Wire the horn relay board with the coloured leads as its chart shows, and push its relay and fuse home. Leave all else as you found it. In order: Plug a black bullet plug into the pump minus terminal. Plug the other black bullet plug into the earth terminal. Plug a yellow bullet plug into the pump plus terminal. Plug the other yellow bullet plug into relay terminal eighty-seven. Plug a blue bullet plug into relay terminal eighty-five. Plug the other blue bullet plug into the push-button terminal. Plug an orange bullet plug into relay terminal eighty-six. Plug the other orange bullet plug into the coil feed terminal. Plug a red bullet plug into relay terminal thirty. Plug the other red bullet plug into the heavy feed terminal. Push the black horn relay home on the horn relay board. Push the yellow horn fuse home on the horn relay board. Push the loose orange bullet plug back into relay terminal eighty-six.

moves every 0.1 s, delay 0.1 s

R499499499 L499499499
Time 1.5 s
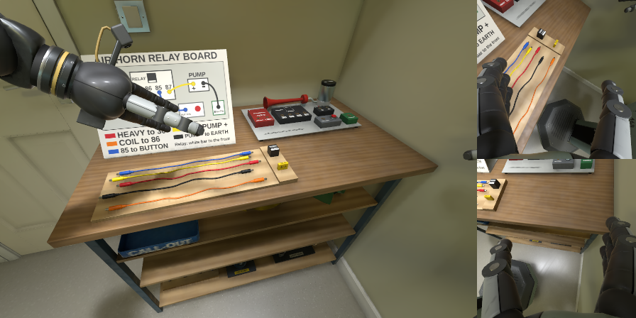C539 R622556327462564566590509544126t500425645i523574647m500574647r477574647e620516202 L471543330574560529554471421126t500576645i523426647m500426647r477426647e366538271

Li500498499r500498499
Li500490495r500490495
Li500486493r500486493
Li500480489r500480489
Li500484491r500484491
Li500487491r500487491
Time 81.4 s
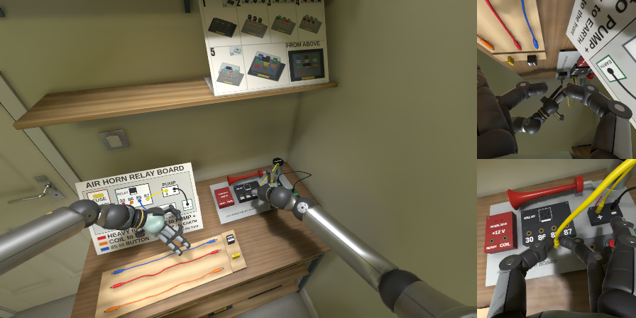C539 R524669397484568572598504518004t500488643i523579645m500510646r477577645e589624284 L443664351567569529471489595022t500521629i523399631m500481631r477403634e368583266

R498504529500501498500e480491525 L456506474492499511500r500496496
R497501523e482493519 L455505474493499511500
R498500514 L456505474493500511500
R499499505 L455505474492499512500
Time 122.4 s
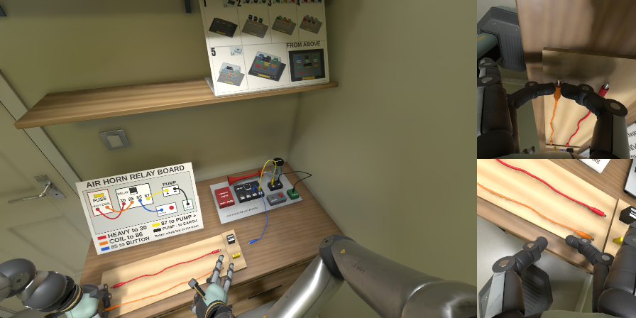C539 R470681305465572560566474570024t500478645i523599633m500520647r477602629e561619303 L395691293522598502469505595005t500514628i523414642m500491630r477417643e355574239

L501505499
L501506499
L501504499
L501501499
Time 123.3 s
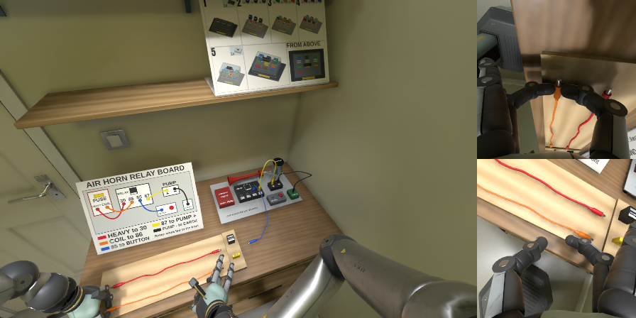C539 R470680305465572560567474570024t500478645i523599633m500520647r477602629e562619303 L395694293522598502469505595005t500514628i523414642m500491630r477417643e356575240

R520475534499508504500e535491503 L502497500
R523476540499510505500e547496492 L503488500t500502499m500499499
R525479542500510506500 L506477501t500502500m500498500r500499499
R527485544500510506500 L511468503t500505500i500492494m500493500r500490494
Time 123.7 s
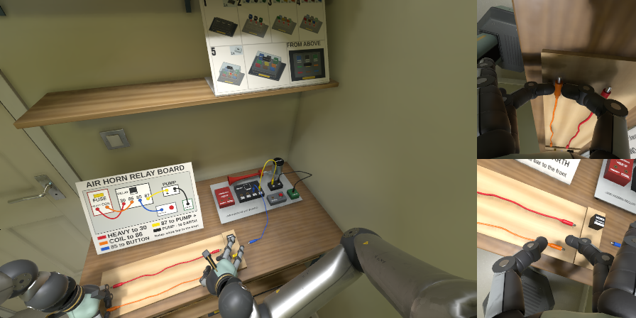C539 R479670321469571563576479561024t500478645i523599633m500520647r477602629e576615303 L395692293522598502469505595007t500515629i523413641m500490630r477417643e355574239

R527492545500510505500 L516464505t500505500i500490493m500492500r500487491
R527496547500511505500 L528469511500499500500i500490493m500493500r500487491
R527497547500511506500e518509472 L539478518t500502500i500491492r500489491
R528498548500511506500e511507478 L546487523499499500500i500494495r500493495
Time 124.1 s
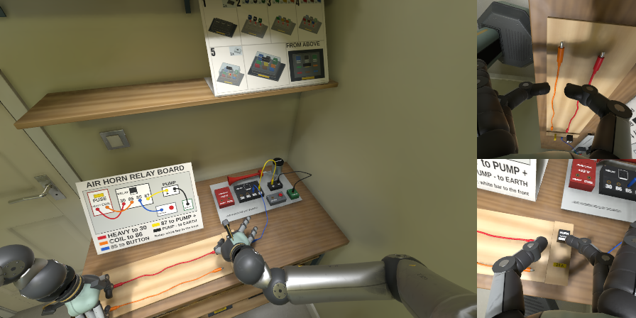C539 R490666342474570567587486548024t500478645i523599633m500520647r477602629e592620289 L402678296522598503468504595019t500520628i523404635m500483630r477407636e354570240

R527498548500510506500e504508483 L549492524499498500500r500495497
R527498546499510505500e499508488 L549494523r500497498
R530496542499511505500e497506491 L549493522500499500500i500497497r500498499
R537494528500510505500e506502489 L548493522500498500500
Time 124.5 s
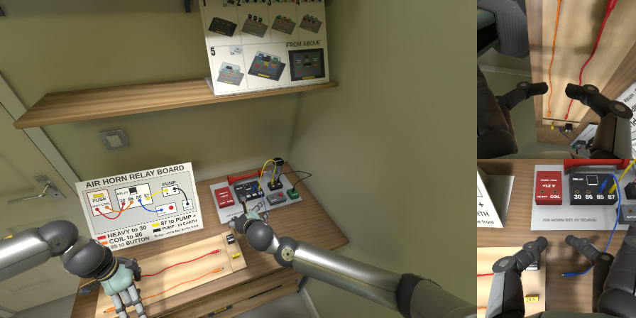C539 R502666362480569570594494533024t500478645i523599633m500520647r477602629e595623280 L423674306521598502466505594021t500521628i523399631m500482630r477398630e360576256

R545492513500509504500e518497484 L549493523e526508544
R548491493500507502500e528491479 L549493523500499500500i500497497
R546491476500505501500e536485475 L550493523500499500500
R544491468501503500500 L550494522500498500500
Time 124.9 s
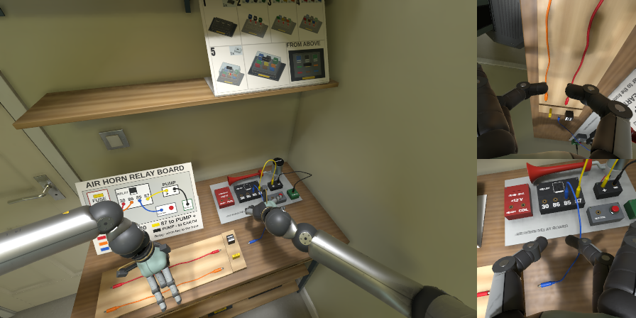C539 R520664369486568572598500520024t500478645i523599633m500520647r477602629e602622273 L444672316521598503465505593021t500521628i523400632m500481630r477398629e371580274

R542490467501503500500 L548493522
R539491468500503500500 L548493523501499500500
R535492470e534466481 L547494523501498499500
R527494477500502500500e527469488 L547494523
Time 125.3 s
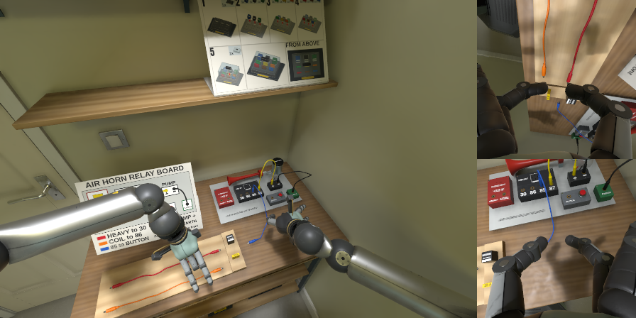C539 R539660355489568572599500515024t500478645i523599633m500520647r477602629e619610261 L465669327521598503463505593021t500521628i523400631m500481630r477398629e388582290

R518496484 L546494522500499500500
R509498491 L547497522500499500500
L547502522
R499500498 L486499491500501500500
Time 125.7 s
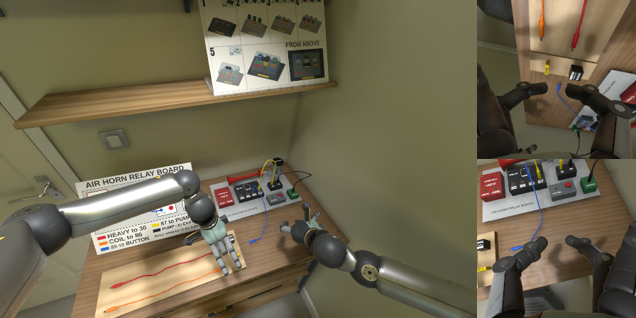C539 R548658348490568573599500513024t500478645i523599633m500520647r477602629e628600257 L486667337521598503461505592021t500521628i523400631m500481630r477398629e408583301

hold
hold
L502499499
R503501500500500501500
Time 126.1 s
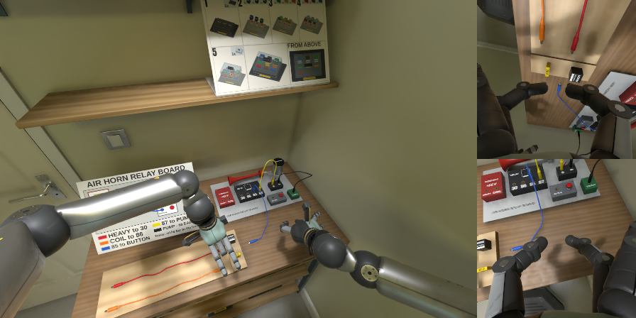C539 R548658348491568573599500513024t500478645i523599633m500520647r477602629e629600257 L483667336522598503461506592021t500521628i523400631m500481630r477398629e406583301

R500501501500501501500 L502500501
R499499499500500500500 L499499498
hold
hold
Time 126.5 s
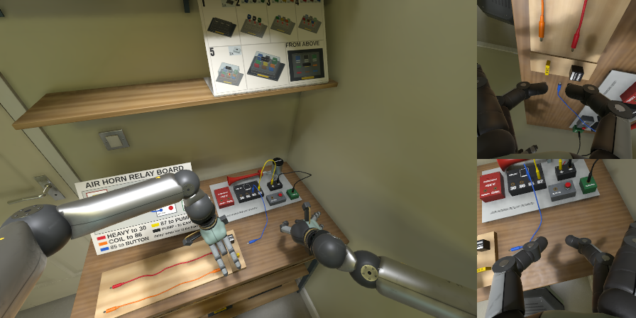C539 R547658348490568573599501513024t500478645i523599633m500520647r477602629e627600256 L483667335521598503461506592021t500521628i523400631m500481630r477398629e405583300

hold
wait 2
Re496508493
Re491516485
Re489520481
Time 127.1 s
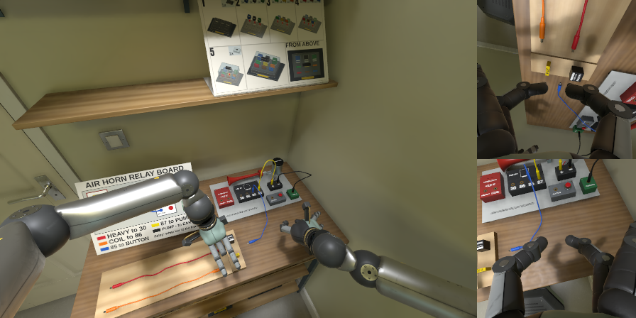C539 R547658348490568573599501513024t500478645i523599633m500520647r477602629e627602255 L483667335521598503461506592021t500521628i523400631m500481630r477398629e404583300

Re487521480 L499499499
Re487519482
hold
hold
